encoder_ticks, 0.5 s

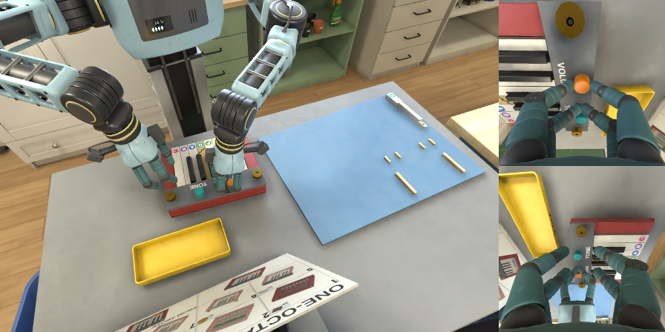R joints 106 48 -107 98 -73 74 56, 503 -177 151, 3 20 -98, -98 18 0, 34, tips 19 -25 131, 19 25 131, -19 25 131, -19 -25 131. L joints 79 2 -84 56 -93 80 42, 537 -59 69, -4 -21 -98, 98 -18 0, 15, tips 18 16 130, 19 -16 131, -19 -6 127, -19 5 127. Torso joints 701. Base. Camera 922 -153 630, -57 24 -79, 45 89 -5
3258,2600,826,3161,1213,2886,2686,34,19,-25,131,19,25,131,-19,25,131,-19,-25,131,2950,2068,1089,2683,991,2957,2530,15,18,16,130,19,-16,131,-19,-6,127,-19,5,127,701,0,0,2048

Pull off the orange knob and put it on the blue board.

3258,2600,826,3162,1213,2886,2687,34,19,-25,131,19,25,132,-19,25,132,-19,-25,132,2968,2077,1098,2699,1001,2977,2538,0,18,-3,122,19,12,116,-19,10,117,-19,-11,117,701,0,0,2048
